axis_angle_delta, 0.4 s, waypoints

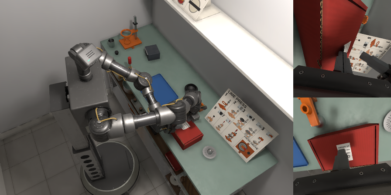R 632 -123 148, -1 6 -100, 24 -97 -7, 0. L 571 -136 102, 84 2 -55, 54 13 83, 0. Base. Camera 137 -813 1531, 16 56 -81, 96 -27 0

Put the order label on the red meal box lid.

right position: 0.0 0.0 0.0; gripper: 0.0
left position: -0.1 0.2 0.0; rotation: -0.57 0.80 0.17 0.5; gripper: 0.0
